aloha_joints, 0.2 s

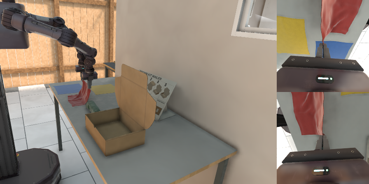R joints 74 27 -103 74 -60 -2 46, 519 -114 943, 0 15 -99, 100 1 0, 2. L joints 87 11 -127 71 -59 6 63, 519 115 943, 0 11 -99, -100 0 0, 2. Torso joints 922. Base. Camera 137 -1573 1461, 46 82 -34, 88 -47 6
[1.513, 0.190, -2.215, 1.237, -1.026, 0.097, 1.107, 0.02, 1.288, 0.475, -1.796, 1.288, -1.053, -0.043, 0.795, 0.02, 0.922, 0.000, 0.000, 0.000]

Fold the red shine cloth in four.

[1.485, 0.163, -2.223, 1.152, -1.004, 0.118, 1.068, 0.00, 1.277, 0.434, -1.804, 1.199, -1.039, -0.019, 0.757, 0.00, 0.922, 0.000, 0.000, 0.000]
